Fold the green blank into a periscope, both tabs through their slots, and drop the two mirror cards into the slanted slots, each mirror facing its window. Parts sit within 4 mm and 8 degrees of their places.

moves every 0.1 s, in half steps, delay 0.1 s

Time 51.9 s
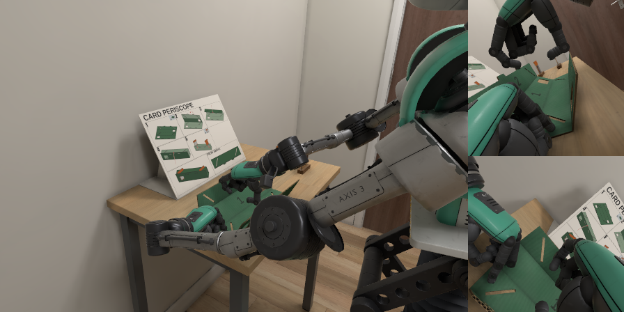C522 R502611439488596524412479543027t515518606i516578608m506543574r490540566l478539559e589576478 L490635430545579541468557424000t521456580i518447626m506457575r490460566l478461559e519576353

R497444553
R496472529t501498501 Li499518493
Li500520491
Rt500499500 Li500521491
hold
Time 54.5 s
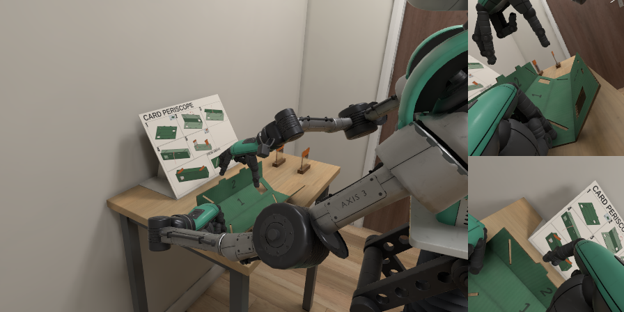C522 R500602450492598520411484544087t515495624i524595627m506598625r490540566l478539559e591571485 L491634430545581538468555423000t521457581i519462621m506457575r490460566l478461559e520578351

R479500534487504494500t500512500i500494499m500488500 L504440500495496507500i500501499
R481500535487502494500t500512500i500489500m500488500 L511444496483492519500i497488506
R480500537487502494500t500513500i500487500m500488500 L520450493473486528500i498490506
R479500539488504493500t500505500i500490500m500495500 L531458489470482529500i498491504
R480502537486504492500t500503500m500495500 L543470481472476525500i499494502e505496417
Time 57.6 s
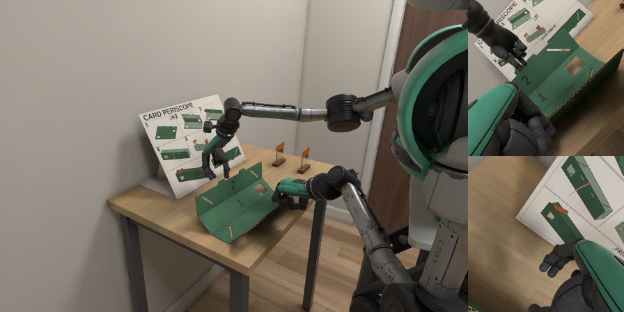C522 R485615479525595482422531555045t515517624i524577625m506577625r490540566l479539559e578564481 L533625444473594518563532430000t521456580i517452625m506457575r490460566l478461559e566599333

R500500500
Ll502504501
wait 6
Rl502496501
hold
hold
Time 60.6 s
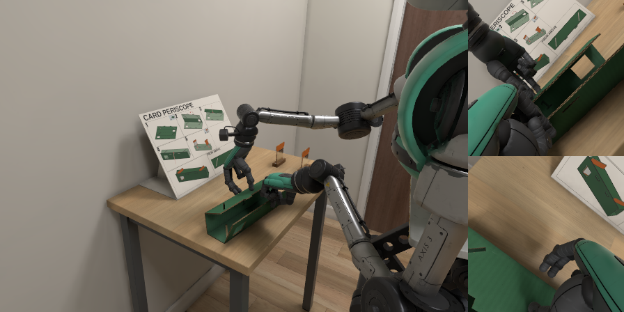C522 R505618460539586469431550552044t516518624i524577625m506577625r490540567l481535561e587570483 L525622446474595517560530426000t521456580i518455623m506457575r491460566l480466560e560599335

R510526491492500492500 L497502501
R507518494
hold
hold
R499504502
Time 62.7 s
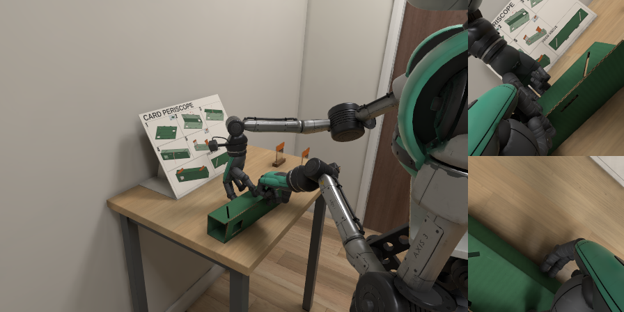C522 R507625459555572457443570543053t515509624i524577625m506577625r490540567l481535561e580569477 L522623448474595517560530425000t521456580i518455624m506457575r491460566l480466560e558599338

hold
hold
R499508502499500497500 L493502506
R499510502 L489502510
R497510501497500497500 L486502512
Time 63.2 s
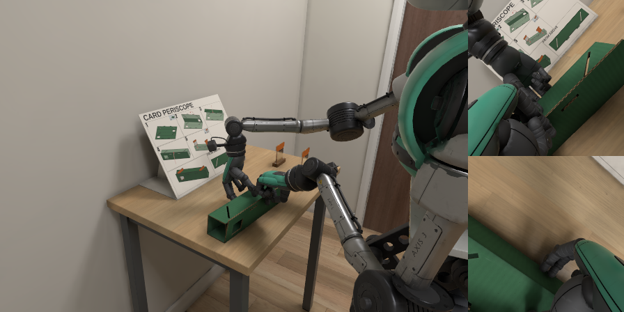C522 R506625460556570456444571542054t515509624i524577625m506578625r490540567l481535561e579569477 L521623449474595517560530426000t521456580i518455623m506457575r491460566l480466560e558598339

R497510503t500508500 L486502512
R499510502
R500508500500500500500
R502508501
hold
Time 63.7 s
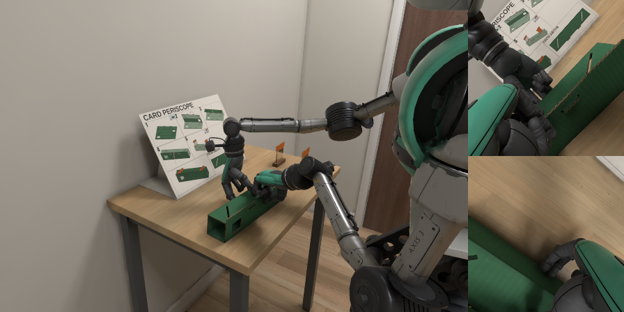C522 R506625460557568455445573541055t514508624i524577625m506578625r490540567l481535561e577568476 L520623450474595517560530426000t521456580i518458622m506457575r491460566l480466560e557598340

Rt500507500
R497500503t500502500 L503500497e490498493
R492492508t500499500m500501500 L511498490e487498486
R487484510 L517498486e488498482
R487478510 L521498483e491498481
R493484506t500502500i500504500m500502500l499502500 L514496488e494498489
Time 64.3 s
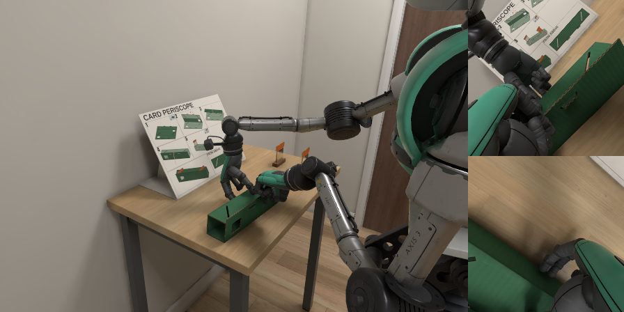C522 R505624461557568455445573541055t514508624i524577625m506579625r490540567l481535561e576567476 L521622449474595517560530426000t521456580i517452624m506457575r491460566l480466560e555598338

Rt500504500m500502500l499502499
R500500500t500505500l499502499
Rl500502499
Rl500501500 L500500500
Rl500501500
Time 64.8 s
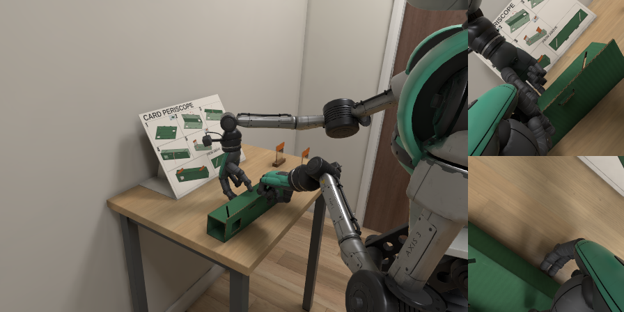C522 R504622462557569455445573541054t515512624i524581625m506581625r490540566l479538559e575566476 L523622447474595517560530426000t521456580i517452624m506457575r491460566l480466560e554598337

Rl502497501
hold
Rl502497501
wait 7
R508502492509502508500 L491500505499500497500
R515504485516502518500 L483500508
R518510484513500516500 L480500511
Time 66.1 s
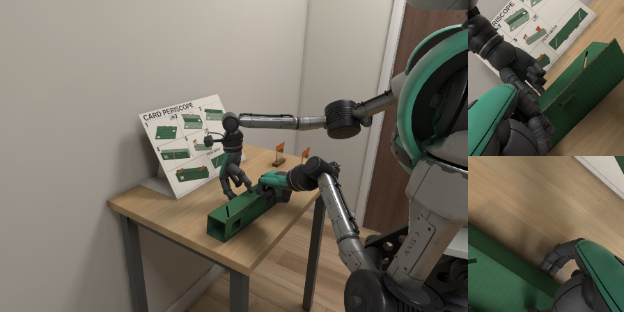C522 R504622461554573458442569545054t515512624i524581625m506581625r490540567l481535561e577567476 L522622448475595517560529425000t521456580i517452624m506457575r491460566l480466560e554598337

R514512488507500509500 L484500513
R505516493497500497500 L484502513
R501520498488500486500 L484500511498500499500
R497522501485500480500t501501500 L484502511
R497522503486500481500 L482502512500500500500
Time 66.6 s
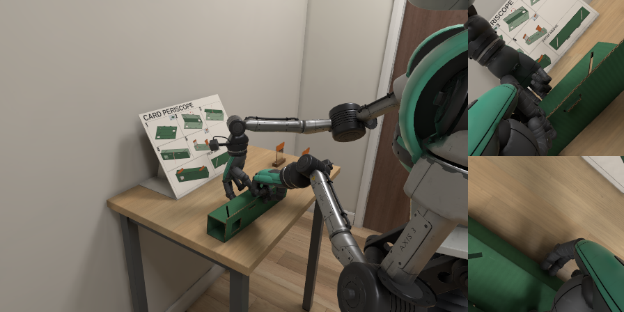C522 R506625459554573457442569544057t514509624i524581625m506581625r490540567l481535561e580570477 L519622450476596516560528425000t521456580i518459622m506457575r491460566l480466560e552597340

R499516502492500488500t501504500 L485502509
R503512499t501506500
hold
Rt501507500
L495506502
L506500492
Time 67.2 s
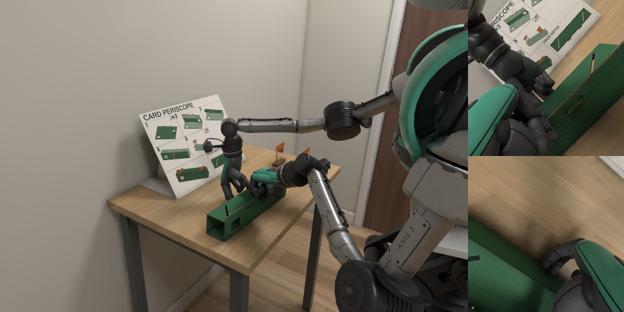C522 R505625460558567454447574541060t514507624i524581625m506582625r490540567l481535561e575567474 L517621451475595517560529425000t521456580i519462621m506457575r491460566l480466560e551597341

L515492480497498497500
L506472481494502489500e481496494
L487456490492506479500e439482506
L462466503490508478500e410468516
L448488515491508481500e421466521
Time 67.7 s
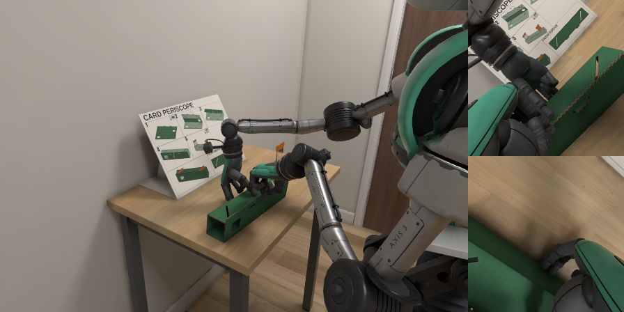C522 R505626459558567454447574541062t514505624i524581625m506582625r490540567l481535561e575568474 L518616448485598514560520423000t521456580i517452624m506457575r491460566l480466560e546596340

L458516512493506486500
L481528505
L496522500
L500508500
hold
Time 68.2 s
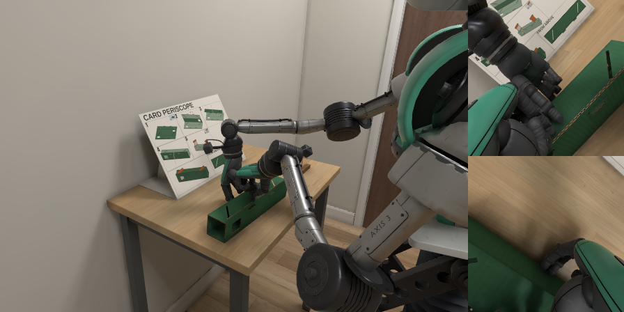C522 R506626459559567454447574541062t514505624i524582625m506583625r490540567l481535561e575568474 L511619450493599511559513420000t521456580i517453624m506457575r491460566l480466560e536591342

hold
R502506501498500499500 L504502495
R499508502497500497500 L510500491
R499508502496500494500 L514500488
R499508502496500494500 L514500488
R499508502 L511500490
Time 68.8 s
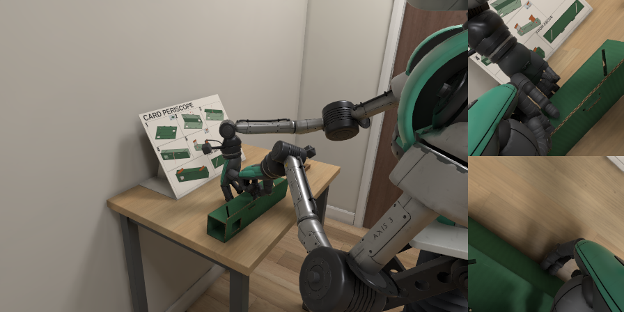C522 R505626460560564453449577539062t514504624i524582625m506582625r490540567l481535561e574567473 L513618448493599510559512420000t521456580i517451625m506457575r491460566l480466560e537592341

L510500491
L513500490500500500500
L513502490
hold
Rm500501500
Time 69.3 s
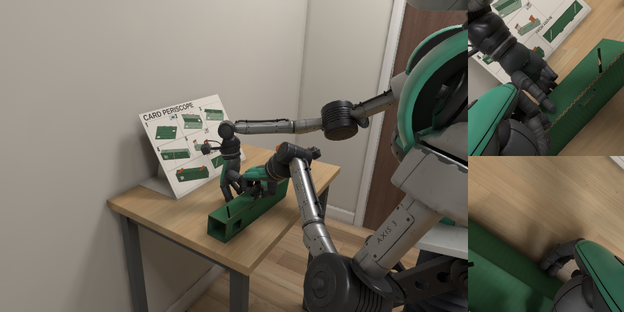C522 R505627460561564452449577539063t514503624i524582625m506580625r490540567l481535561e573567473 L515618446493599511559513420000t521456580i516443627m506457575r491460566l480466560e538593339

hold
hold
L488498508500500500500
L475492513502498501500
L476484505507494505500
hold
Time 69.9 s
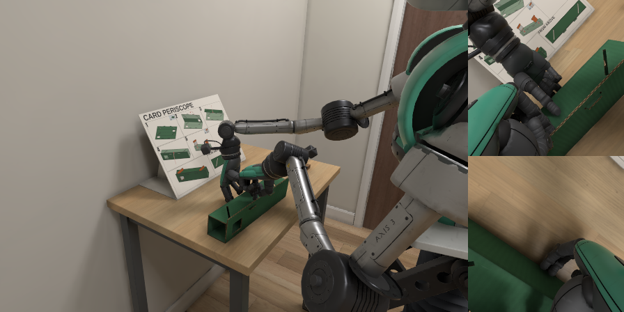C522 R505627460561564452449577539062t514503624i524582625m506580625r490540567l481535561e573567473 L512617447492599512560514421000t521456580i517451625m506457575r491460566l480466560e538592340

L497496497
hold
hold
R499500502
hold
hold
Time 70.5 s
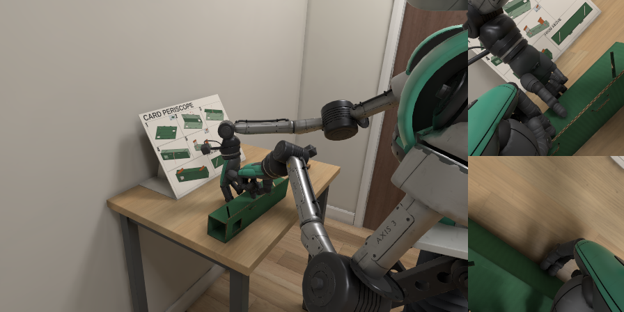C522 R505626460561563452450577539062t514504624i524582625m506581625r490540567l481535561e573567473 L511616447490599513561517423000t521456580i517452625m506457575r491460566l480466560e538592339

hold
hold
L495488491508494506500
L492476479517490512500
L496480463521486518500
R500502500 L504488456522486520500
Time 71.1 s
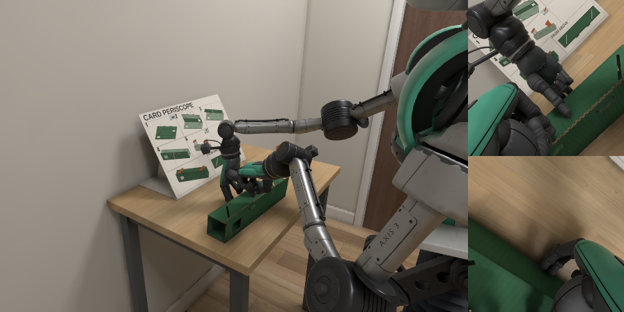C522 R505626460561563452450577538061t514505624i524582625m506581625r490540567l481535561e573567473 L510614445485597518563524426000t521456580i517452625m506457575r491460566l480466560e539593335

L504494469514492513500
L503498488
hold
L499502502
hold
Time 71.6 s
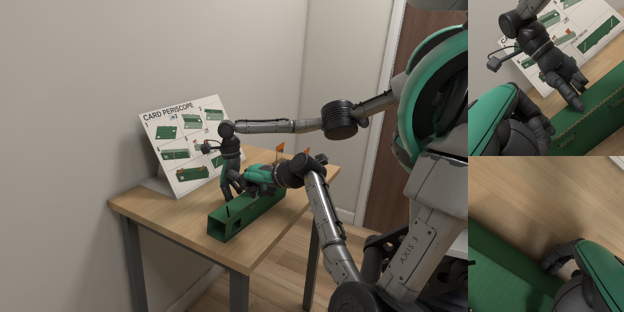C522 R505626460561563452450577539061t514505624i524582625m506582625r490540567l481535561e573567473 L511612439475593527565537433000t521456580i517452625m506457575r491460566l480466560e544594326

hold
Lt500500502i500497501
Lt499502518i498483504
Lt497519538i497463503l500499500
Lt495542541i498451499l500498499
Lt496552526i500458496l500497500
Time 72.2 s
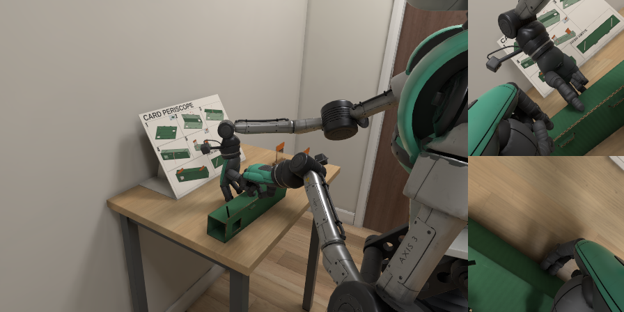C522 R505626460561563452450577539061t514505624i524582625m506582625r490540567l481535561e573567473 L511612439475593527565536433000t520458598i515436628m506457575r491460566l480466560e544594327

Ll500498501
Lt499519498l500499500
Lt499507498l500499500
Ll500499500
Lt500494501i500503501l500498499
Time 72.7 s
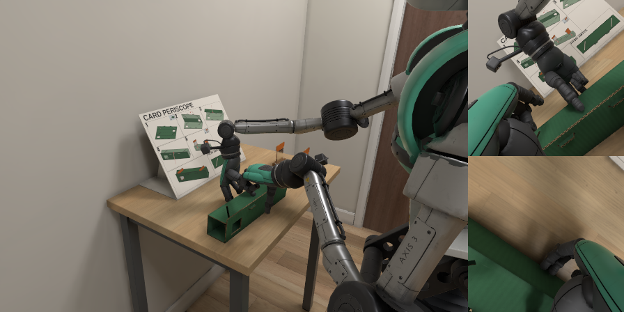C522 R505626460561563452450577539061t514505624i524582625m506582625r490540567l481535561e573567473 L511612439475593527565536433068t515510624i515397624m506457575r491460566l479463560e544594327

L500504500502498501500t500487501i499508501
L500506500t500485501i499512501
L501508503t500488500i500511500
L501506503t500489500i500510500
L499506502t500487500i500510500
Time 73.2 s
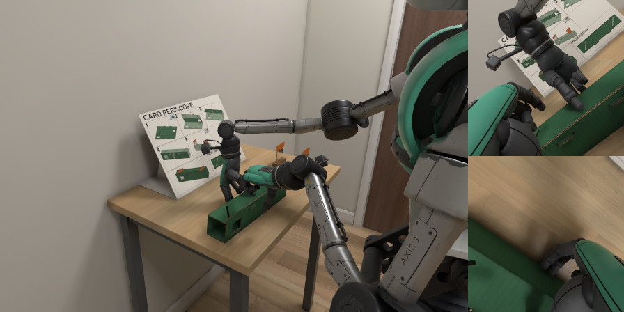C522 R505626460561563452450577539061t514505624i524582625m506582625r490540567l481535561e573567473 L511613439475593527565537434049t515496624i515409626m506457575r491460566l479461559e545594327

L499506502499498502500t500487500i500511500
L499508502t500489500i500510500
L502508501t500491500i500511500
L502508501t500492500i500513500
L501506503t500502500i500503500m500500499
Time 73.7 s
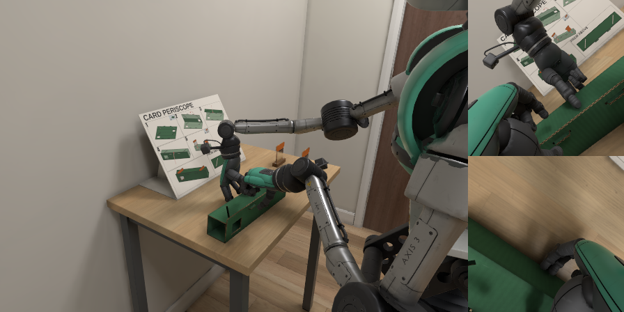C522 R505626460561563452450577539061t514505624i524582625m506582625r490540567l481535561e573567473 L511615440474593527565537434024t515480625i515424626m506457575r491460566l479461559e546595327

L499506502502498501500t501489498i502514497m500500498r500500498l500500499
L499506502t500499500i500504500m500500499r499500500l500500501
L501508503t500496500i500503500
L501508503t500494499i500506499r499500500l500500501
L500508500500498500500t502477493i503522492m500500498r500500497l500500497
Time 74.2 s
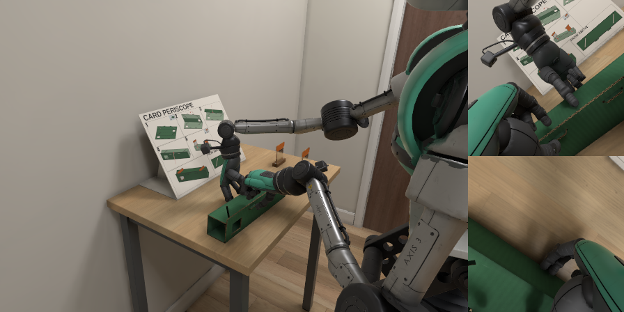C522 R505626460561563452450577539061t514505624i524582625m506582625r490540567l481535561e573567473 L511617440473592527566538435012t515473624i515435625m506457573r490460566l479461560e547595327

L500506500t499500500i500498500m500500501r501500500l500500499
L501506503t499506502i499491502
L502510501i498486504r500500502l500500502
L499506502
Li499499500
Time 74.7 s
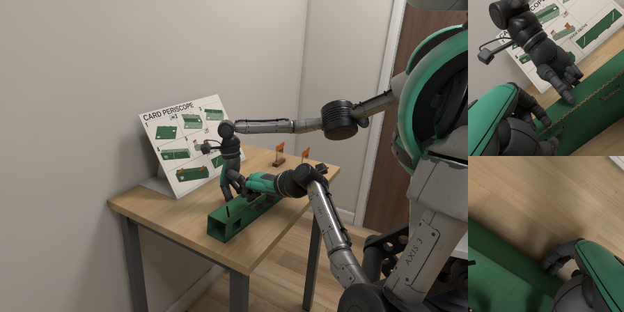C522 R505626460561563452450577539061t514505624i524582625m506582625r490540567l481535561e573567473 L511619440473592527566538436010t515470624i515435625m507457574r490460566l478461559e548596327

hold
hold
L499502502t500495500i500504500
Lt501493500i501505500
L499502502i501505500
Lt500494500i501506500
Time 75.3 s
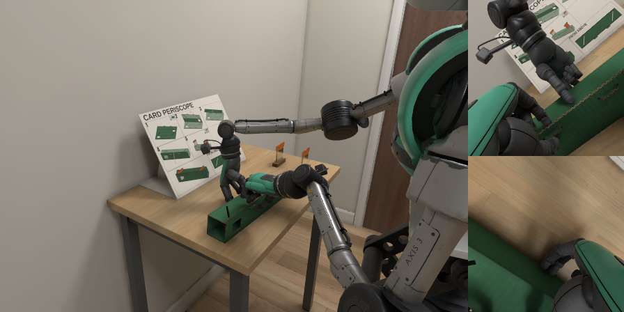C522 R505626460561563452450577539061t514505624i524582625m506582625r490540567l481535561e573567473 L511619441473592527566538436005t515467625i515438626m507457574r490460566l478461560e548596328

Lt500495500i501505500
Lt499495500i500505500
Lt500494500i500501500
Lt500498499i500503499
Lt501487495i502515495m500500498r500500498l501500498
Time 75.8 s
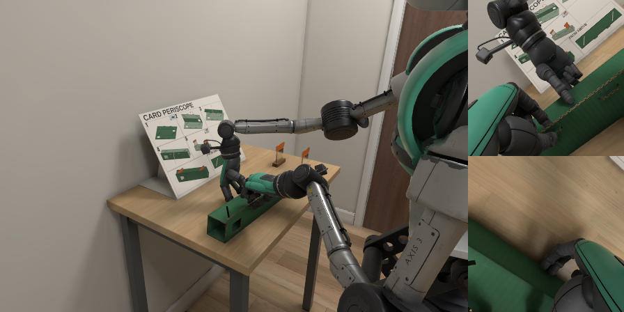C522 R505626460561563452450577539061t514505624i524582625m506582625r490540567l481535561e573567473 L511619441473592527566538436000t515461625i516441626m507457574r490460566l478461560e548596328

Lt503476489i505527488m500500497r500500497
Lt504470484i507533482m500500497l501500497
Lm500500497r500500497l501500497
Lt503478489i505525488l501500498
Lt500493497i501508497m500500501r500500501l500500501
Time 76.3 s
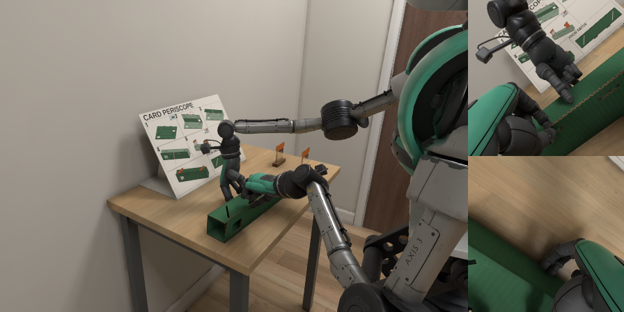C522 R505626460561563452450577539061t514506624i524582625m506582625r490540567l481535561e573567473 L511619441473592527566538436000t516456623i516445625m507457571r490460563l479461556e548596328

Lt500501500i500499500
Lt500501500i500498500
Lt500502500i500497500
Lt500502500i500497500
Lt500506500i499494500
Lt500510500i499494500m500500501r500500501l500500501
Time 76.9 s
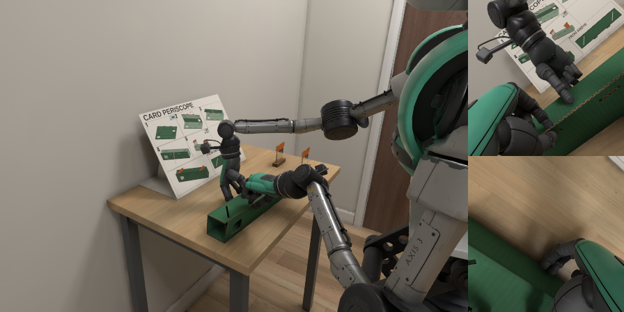C522 R505626460561563452450577539061t514506624i524582625m506582625r490540567l481535561e573567473 L511619441473592527566538436000t515461624i516441625m507456572r490460564l479461558e548596328

Lt499511500m500500502
Lt499509500r500500501l500500502
L500502500502500501500t499506500r500500501
L501506498509498510500
L504510495516500518500t500499500
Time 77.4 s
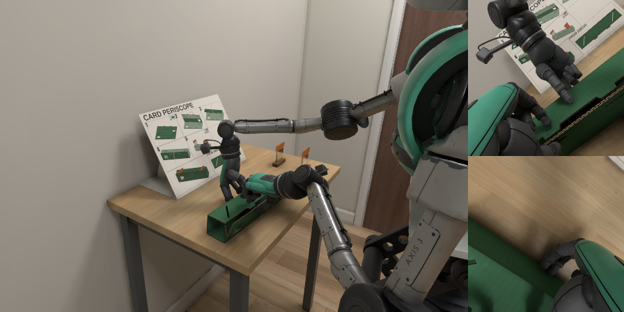C522 R505626460561563452450577538061t514506624i524582625m506582625r490540567l481535561e573567473 L511619441472592528566540436015t515476624i515436625m507456574r490460566l478461560e548596327

L506508496513500514500t500497500
Lt500496500
Lt500495500
Lt500494500
Lt500493500
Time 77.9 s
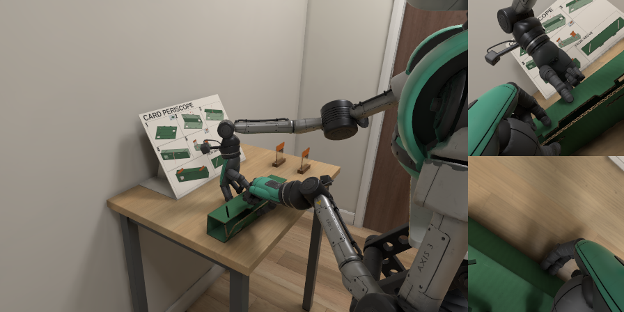C522 R505626460561563452450577538061t514506624i524582625m506582625r490540567l481535561e573566473 L512621440464587534563549439014t514475625i515436625m507456574r490460566l478461560e552596324

Lt501500500i500504500
hold
Li501505500
Li501505500
Li500505500
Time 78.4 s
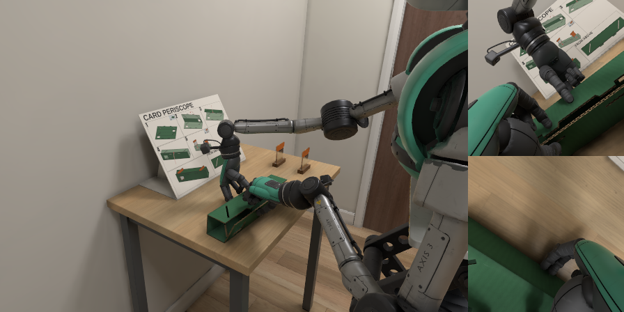C522 R505626460561563452450577539061t514506624i524582625m506582625r490540567l481535561e573566473 L512620440464587534563549439012t515476625i516440625m507456574r490460566l478461560e552596324

Li500505500
Li500506500
Li501506500
Lt501488498i502509497l500500499
Lt503471491i505525487m500500497r500499498l501500498
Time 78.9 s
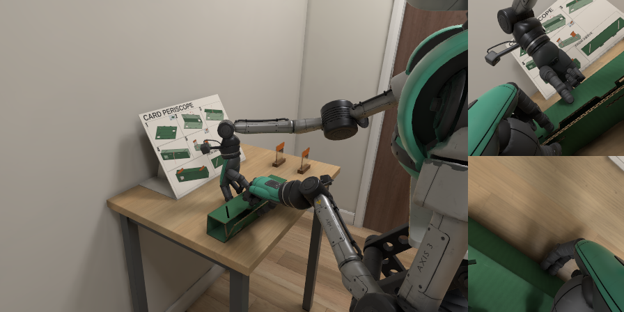C522 R505626460561563452450577539060t514506624i524582625m506582625r490540567l481535561e573567473 L512620440464587534563549440010t515476625i516445626m507456574r490460566l478461560e552596324

Lt505457481i508535475r500500497l501500497
Lt506460479i508531474m500500497
Lt506461479i508533475m500500497r500500497l501500497
Lt505463480m500500497r500500497
Lt505464481m500500497l500500498
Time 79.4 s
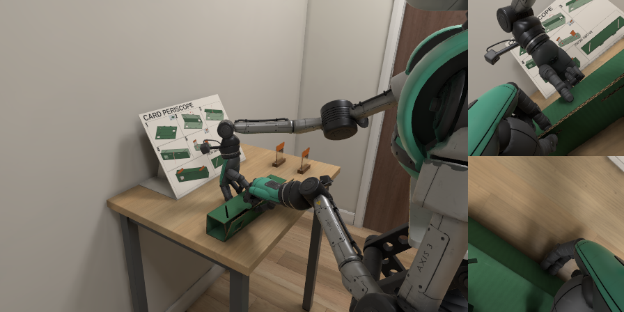C522 R505626460561563452450577539059t514507624i524582625m506582625r490540567l481535561e573566473 L512621440465587534563549439000t515464622i518453623m507456570r490460562l479461556e552596324

Li509535473m500500497r500500497l500500498
hold
Lm500500497r500499497l500499498
hold
Lm500500497l500499498
Lm500499498r499499499
Lt502481493i504520489m500500499r500500499
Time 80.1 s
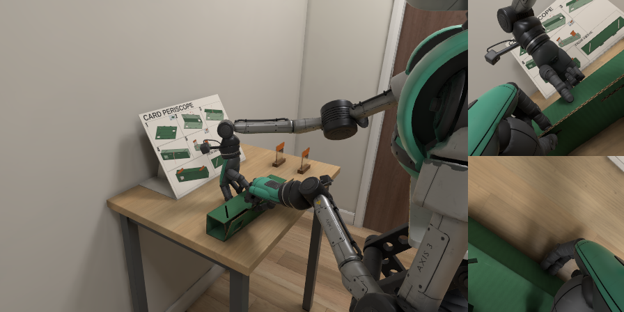C522 R505626460561563452450577539059t514507624i524582625m506582625r490540567l481535561e573566473 L512621440465587534563549440000t515464622i518454623m507456564r490459558l479460552e552596324

Lt501500500i500501500m500500501r500500501l500500501
Lt500501500i500499500
Lt500501500i500498500r500500501
Lt500500499i500497500m500500501
Lt500500499i499496500
Lt501500499i499495500
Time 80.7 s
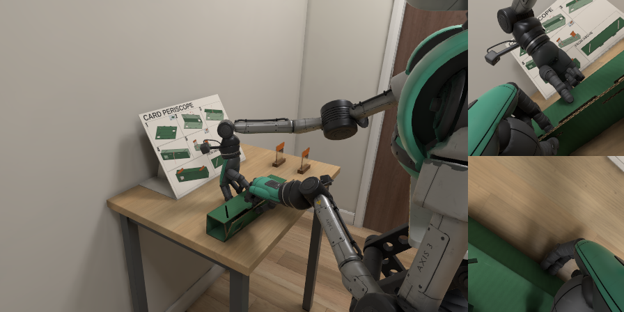C522 R505626460561563452450577539060t514507624i524582625m506582625r490540567l481535561e573566473 L512621440464587534563549439000t515470623i518453623m507456565r490459558l478459553e552596324

Lt501499499i499494501
L509494495i499494501
L524484489
L538484488494502498500t500497499i499498501e504500491
L545492496485506494500i500501500
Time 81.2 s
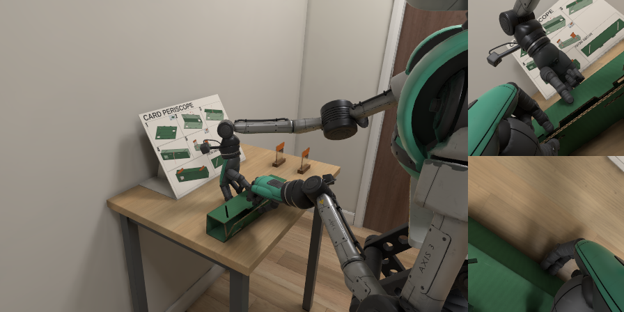C522 R505626460561563452450577539060t514507624i524582625m506582625r490540567l481535561e573566473 L514619439464587534563549439005t515471623i517447623m507456565r490459558l478459553e553596323

L548500501478510491500t500499500i500501500m500500501r500500501l500501501
L551502502474512489500t500499502i499495501m500499503r500501504l501501503
L540500502479510493500t500499502i499493501m500500504l501501504
Li499493501m500500504r500500504l500500503
L504500500m499499503r500499503l500500503
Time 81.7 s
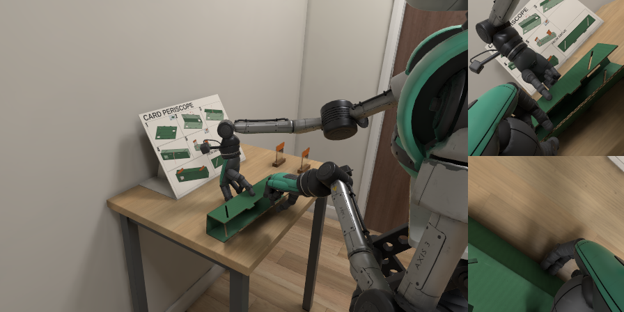C522 R505626460561563452450577539060t514507624i524582625m506582625r490540567l481535561e573567473 L527618439473594521560534428005t515469624i516443625m507456568r491460561l479461555e553597326

Lm499500502r500499503
L500500500m500500502r500500502
Lt504498501i500496501m500500502l500500501
Lt527486497i499477501m499499517r500502507l500500502
Lt545469485i503446493m498477545r498494532l500501513
Lt546453468i507430478m497427549r494454554l493480540
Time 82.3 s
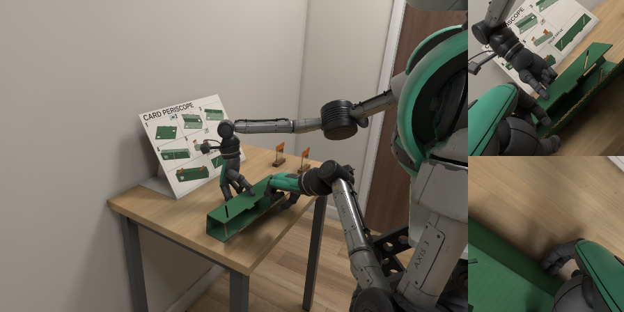C522 R505626460561563452450577539060t514507624i524582625m506582625r490540567l481535561e573567473 L527618439473594520560533427006t522465625i515433626m506456575r491460566l479461559e553597327

Lt522446457i508445475m499396516r491402531l481437538
Lt498455462i508472481m500418491r492406504l480418513
Lt488472476i505491492r499442482l485438490
Lt493490491i502501502m501494495l496476486
Lt497506505i495520516m500521512r501506504
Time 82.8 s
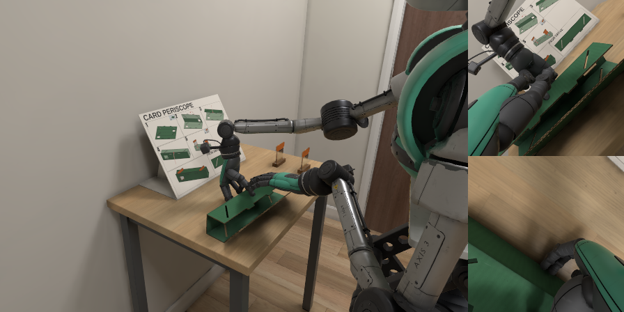C522 R505626460561563452450577539060t514507624i524582625m506582625r490540567l481535561e573567473 L527618439473594520560533427027t561400576i525362602m504354610r481364606l459385594e553597327

Lt495522513i491554527m499569514r503546517l501516509
Lt484536513i492579520m501596481r506587497l511558510
Lt472544503i497570507m502578454r507586460l518576481
Lt470538494m503537453r506552451l516559461
Lt480525494i501515497l510524461
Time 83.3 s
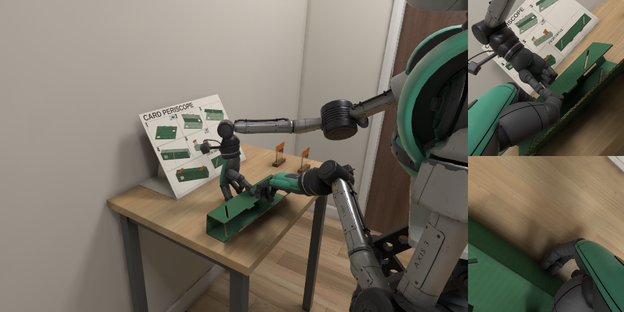C522 R505626460561563452450577539060t514507624i524582625m506582625r490540567l481535561e573567473 L527618439473594520560533427000t543430587i516435628m505449599r488446604l467438600e553597327

Lt491511496m500501492
Lt495502498i501503499r500500494l501500495
Lr500500495l502504501
Ll502504501
Ll502503502
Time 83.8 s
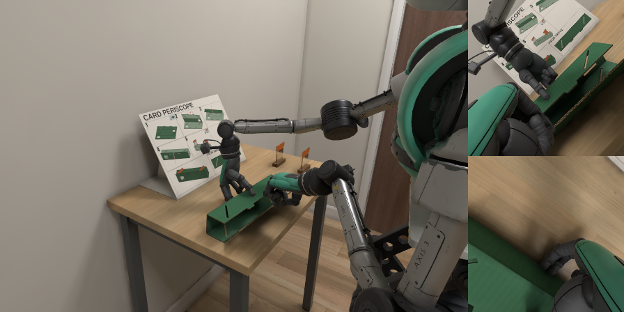C522 R505626460561563452450577539060t514507624i524582625m506582625r490540567l481535561e573567473 L527618439473594520560533427000t523454581i517451625m506457574r490460568l478462561e553597327

Ll502502503
Ll501502504
Ll501502503
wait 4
R500506500497500497500 L502530512495500496500
R500506500495500496500 L504554521490502493500
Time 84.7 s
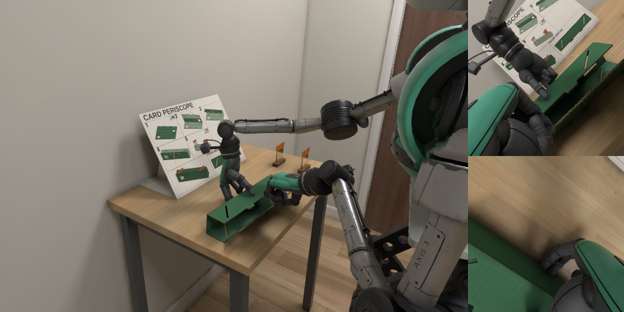C522 R505626460561563452450577538060t514507624i524582625m506582625r490540567l481535561e573567473 L527619439473594520560533427000t522454581i518452625m506457574r490460566l480468566e553597327

R499506502496500494500 L493540525
R499506502496500494500 L481506524496500498500
R497506501 L476488520
R497506501 L477486518500500500500e481496520
Rm500501500 L479490517i499498501
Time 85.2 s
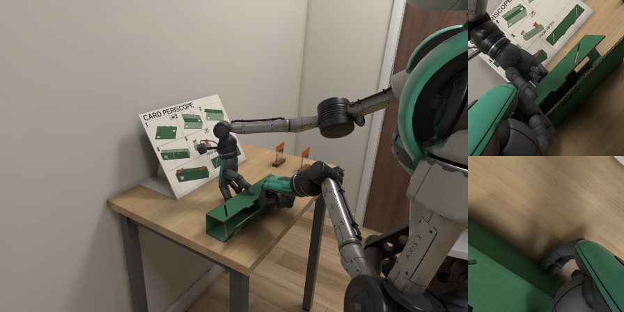C522 R504626460563559450453580536060t514506624i524582625m506580625r490540567l481535561e569564470 L524624444476596516560527425000t522454581i518454624m506457574r490460566l480468566e552597334

L479492517
L483494514
L488498508
hold
hold
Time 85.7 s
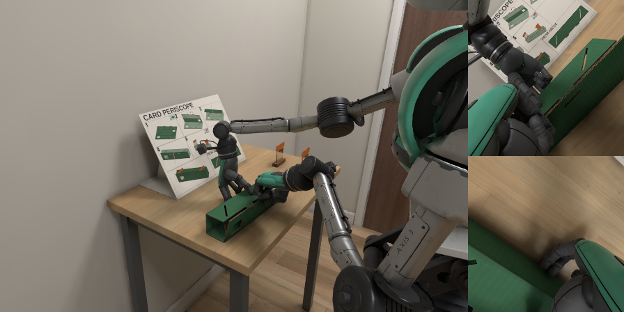C522 R504626460563559450453581536060t513506624i524582625m506580624r490540567l481535561e569564470 L521623447476596516560528425000t522454581i517453624m506457574r490460566l480468566e549597337

R499500502
hold
R500502500
L500500500
hold
hold
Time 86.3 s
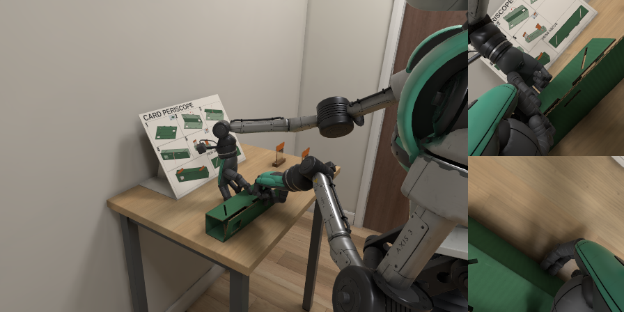C522 R504626460563559450453581536060t513506624i524582625m506582625r490540567l481535561e569564470 L520623447476596516560528425000t522454581i517452625m506457574r490460566l480468566e549597337

R500506500 L498498504
R503508499 L496498505
R503508499 L496498505
L497500503499500502500
hold
hold
